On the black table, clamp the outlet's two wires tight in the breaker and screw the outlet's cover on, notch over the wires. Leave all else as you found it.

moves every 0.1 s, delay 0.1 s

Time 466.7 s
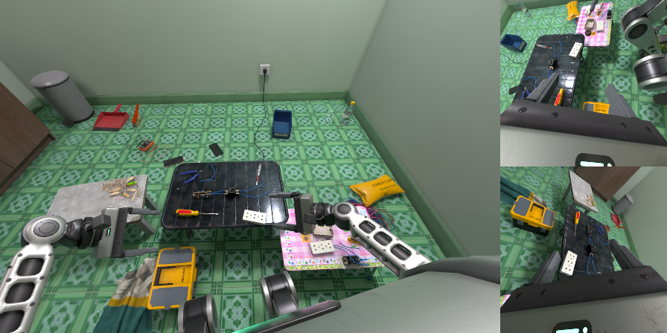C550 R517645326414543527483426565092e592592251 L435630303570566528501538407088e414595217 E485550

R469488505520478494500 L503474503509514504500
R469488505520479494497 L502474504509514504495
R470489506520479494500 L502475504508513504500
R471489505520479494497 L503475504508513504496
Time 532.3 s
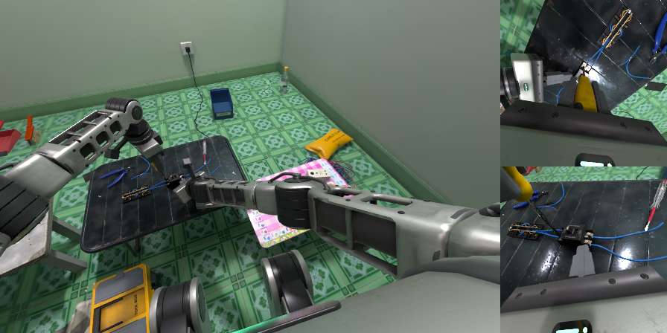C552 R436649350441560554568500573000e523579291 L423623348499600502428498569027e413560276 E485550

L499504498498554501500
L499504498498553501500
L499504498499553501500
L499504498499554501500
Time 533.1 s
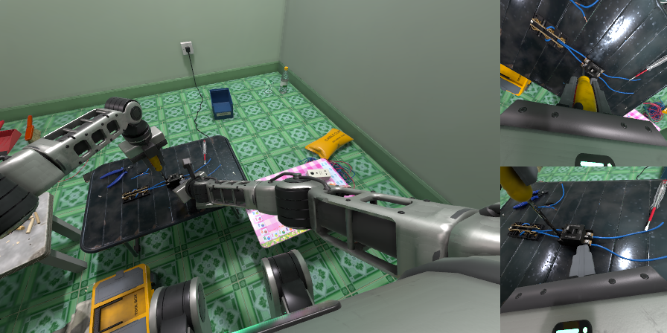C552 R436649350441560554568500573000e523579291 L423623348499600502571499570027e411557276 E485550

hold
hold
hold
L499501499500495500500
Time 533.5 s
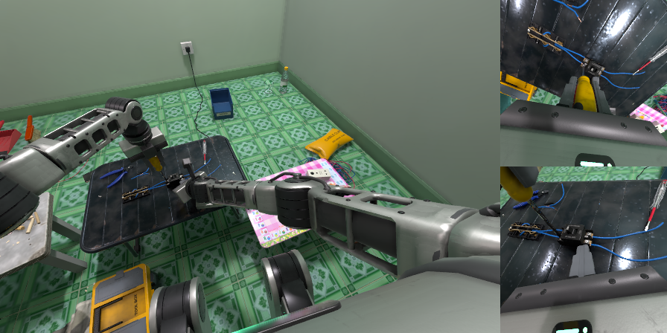C552 R436649350441560554568500573000e523579291 L423623348499600502577500564027e411557277 E485550

L499498500500491500500
L499495501499493500500
L500491501500496500500
L500489501500488500500
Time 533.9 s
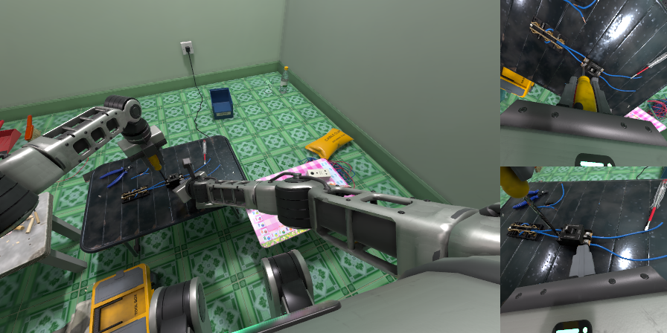C552 R436649350442560554568500573000e523579291 L423622348499600501571500571027e411557277 E485550

L500490500500475500500
L501494500500461499500
L500498500500450499500
L500500500500445499500
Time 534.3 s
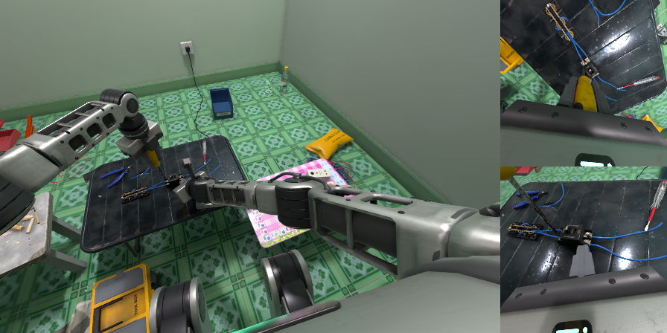C552 R436649350442560554568500573000e523579291 L423618348499600501532499595027e410556276 E485550

L500500500501444500500
L500500500501444500500e500502499
L501500500500444499500
L500499500500444499500
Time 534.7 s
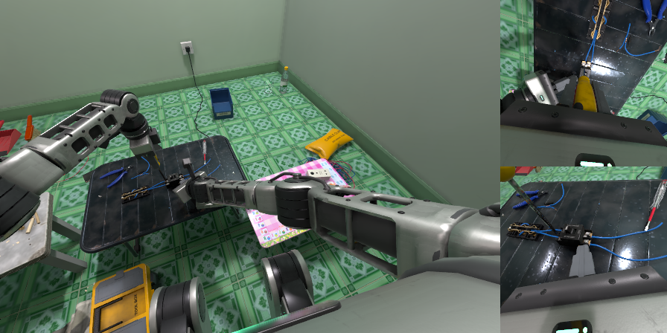C552 R436649350442560554568500573000e523579291 L423618348499600502449498586027e411558276 E485550

L500500499500444499500
L500500500501444499500
L500500500500444499500
L500500500500444499500e502503500
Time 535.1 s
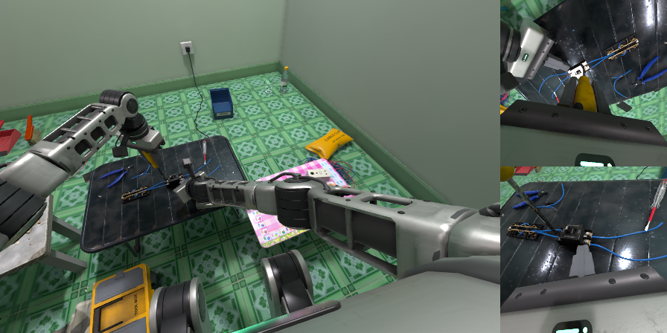C552 R436649350442560554568500573000e523579290 L423618348500600502404499528027e412560275 E485550

L500500500500444499500
L500500500500444499500
L500500500500444499500
L499500500500444500500
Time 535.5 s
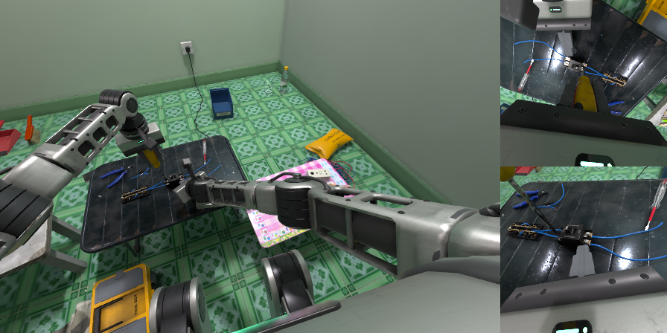C552 R436649350441560554568500573000e523579291 L423618348500600501422501437027e414562275 E485550

L500500500501444500500
L501500500501445499500e502505499
L500500500500445499500
L499500500500444499500
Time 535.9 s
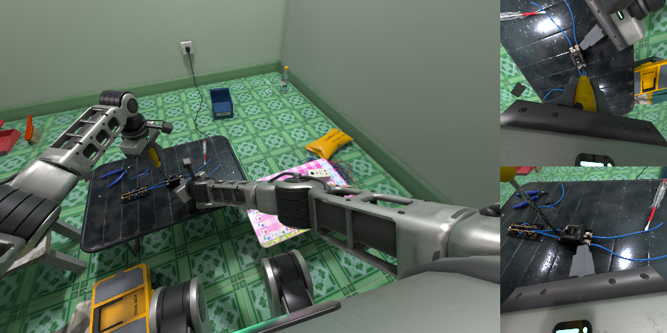C552 R436649350442560554568500573000e523579291 L423618348500600502496502400027e415565275 E485550

L500501500500446499500
L500501500500456500500
L500501500500468500500
L500501500500483500500
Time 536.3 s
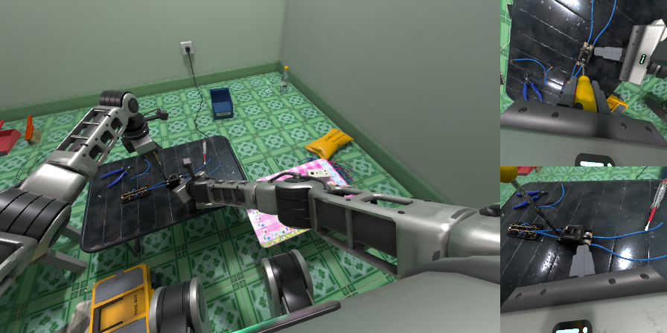C552 R436649350442560554568500573000e523579291 L423619348499600502564502423027e418567275 E485550

L500501500500495500500
L500500500
hold
hold
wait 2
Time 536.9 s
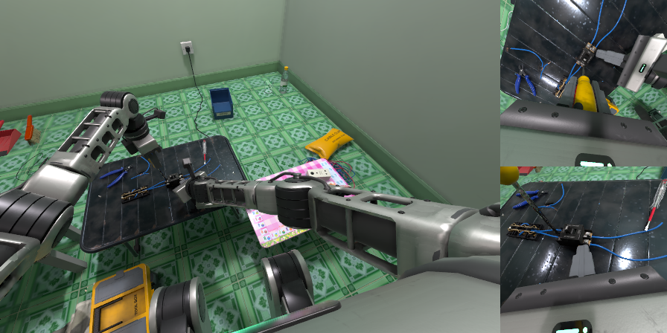C552 R436649350442560554568500573000e523579291 L423619348499600502571502429027e419567275 E485550

hold
L499503500500501500500
L499506499500502500500
L499506499500502500500
L499504500
L500503500
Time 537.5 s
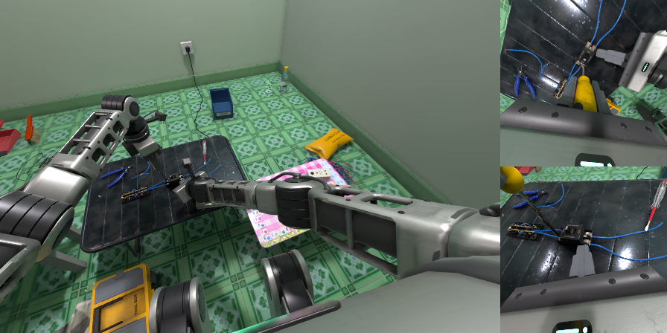C552 R436649350442560554568500573000e523579291 L422621347500600502569502428027e419568274 E485550

L501502500
L500501500
L500501500
L500501500
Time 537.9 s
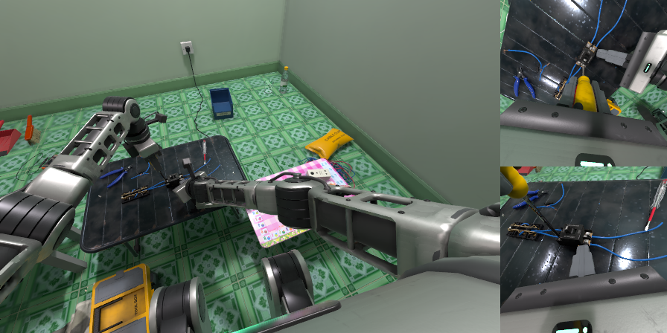C552 R436649350442560554568500573000e523579291 L422622347499600502569502428027e419568274 E485550

L500501500
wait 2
L500500500
L500498500
hold
L500500501
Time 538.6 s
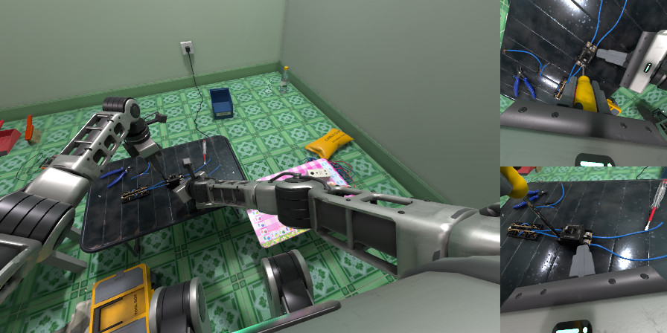C552 R436649350442560554568500573000e523579291 L422622347499600502569502428027e419568274 E485550

hold
L501500500
L500501499
hold
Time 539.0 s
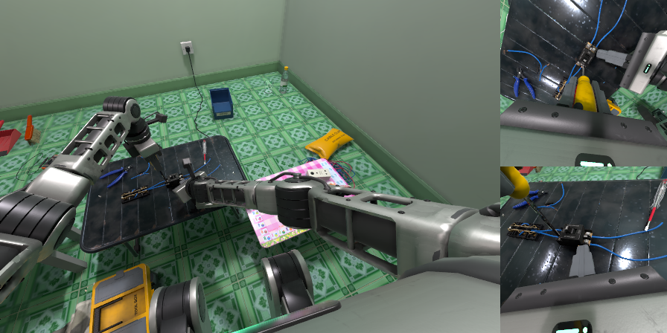C552 R436649350441560554568500573000e523579291 L423622347500600502569502428027e419568274 E485550

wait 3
L500500500
L500498500
Le497497500
L500499501
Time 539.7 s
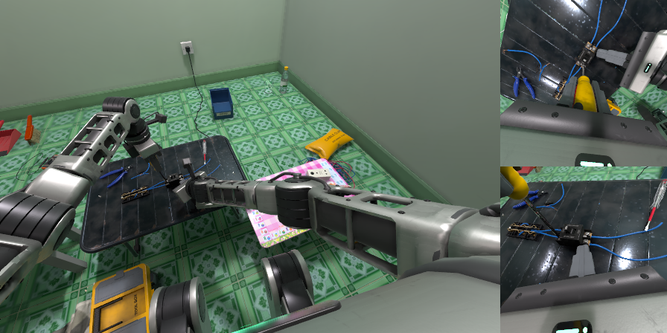C552 R436649350442560554568500573000e523579291 L422622347500600502569501428027e419568274 E485550

hold
L500501500
L500501500
L500502499
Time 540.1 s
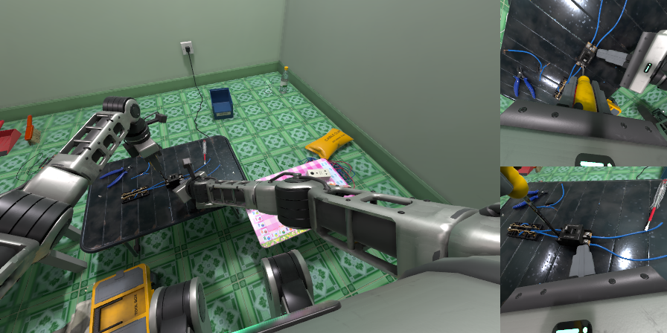C552 R436649350442560554568500573000e523579291 L422622347499600502569502428027e418567274 E485550

hold
L500500500
hold
hold
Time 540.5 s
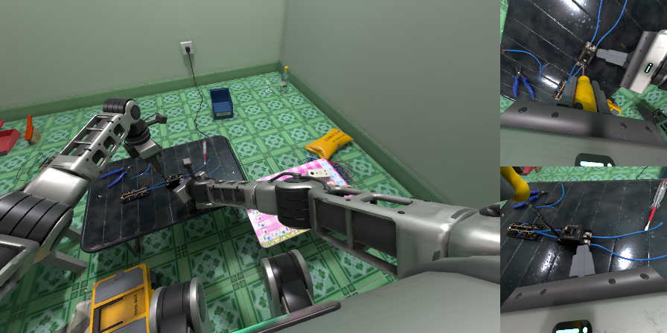C552 R436649350441560554568500573000e523579291 L422623347500600502569502428027e418568274 E485550

hold
L500502499500511500500
L500504499500523500500
L500504499500532500500
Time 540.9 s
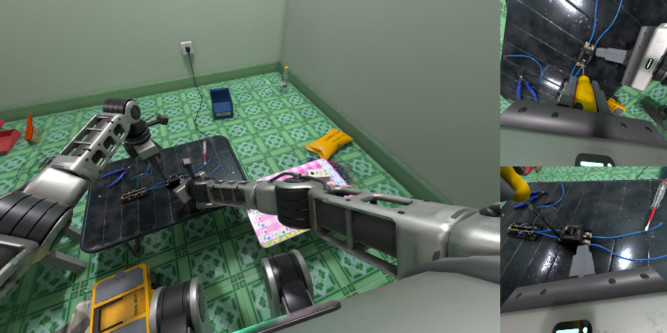C552 R436649350441560554568500573000e523579291 L422623347500600502560502420027e418568274 E485550

L500504499500539501500
L501504499500542501500
L501504499499542500500
L500504499499541500500
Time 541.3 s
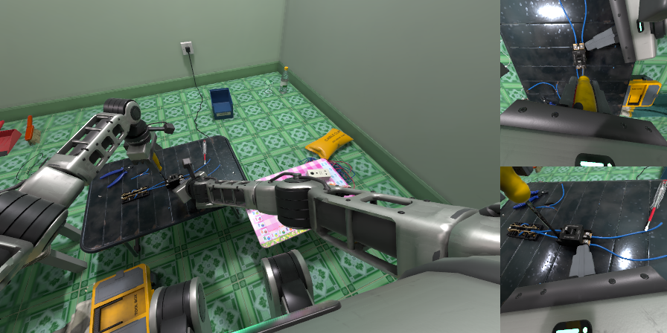C552 R436649350441560554568500573000e523579291 L422623347499600502506502400027e417567274 E485550

L501504498500540500500
L501505497499543500500e494497499
L501507497499547501500e494496500
L501508496499548500500
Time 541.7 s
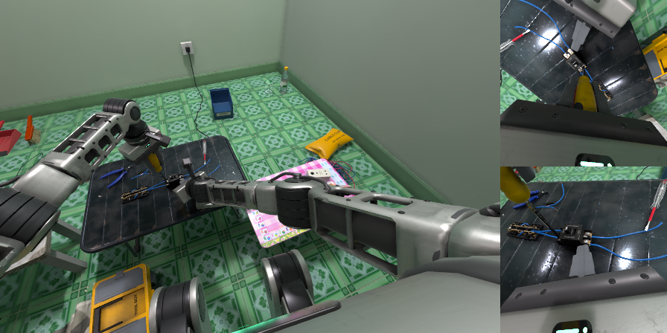C552 R436649350441560554568500573000e523579291 L422623347499600503445502417027e415565274 E485550

L501509495498548500500
R499501501 L501511494498548501500
L502512494498547501500
L501513493497546500500
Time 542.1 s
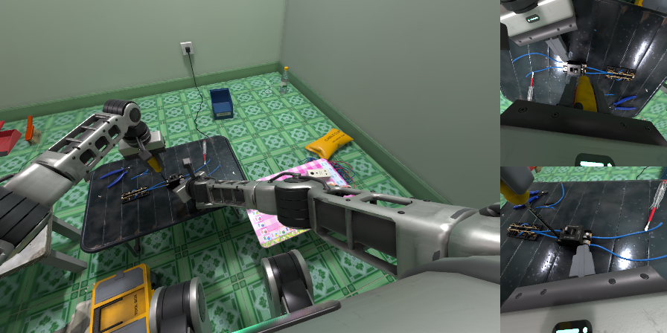C552 R436649350442560555568500573000e522579291 L423623347499600504403500474027e412564274 E485550

L501514493496544500500
L501514493496543500500
L502514492496542501500
L501514492496540501500
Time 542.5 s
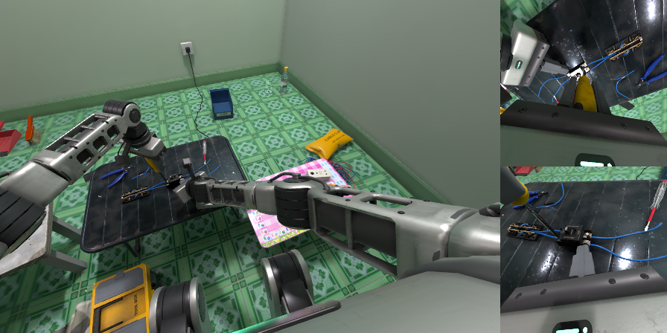C552 R436649350442560555568500573000e522579291 L423623347499600505408497539027e411563274 E485550

L501514492496539500500
R499500501 L501514492495537500500e500498501
L501514492495536500500e501497502
L501514492495533500500
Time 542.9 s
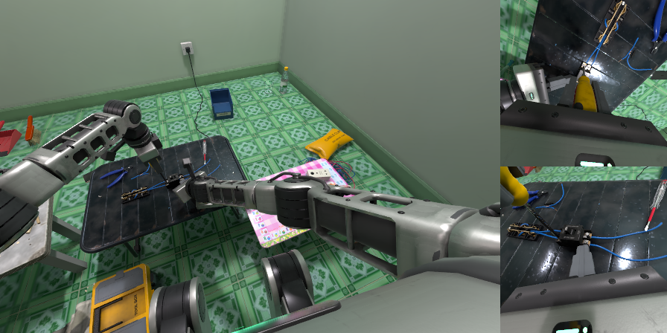C552 R436649350442560555568500573000e522579291 L423623347499600505438495578027e409561274 E485550

L501514492495530500500
L501514492495527500500
L501514492495522500500
L501514492495513500500
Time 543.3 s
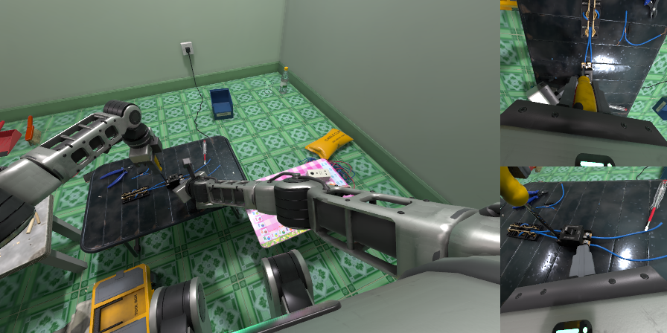C552 R436649350442560554568500573000e522579291 L423623347499600505482494598027e409560274 E485550

L501514492495506499500
hold
hold
hold
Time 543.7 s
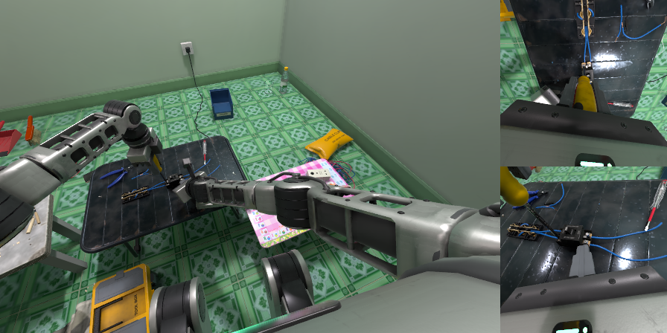C552 R436649350442560554568500573000e522579291 L423623347499600505489495599027e408560274 E485550

L501514492495506499500
L501514492495511500500
L501514492495511500500
L501514492495509499500
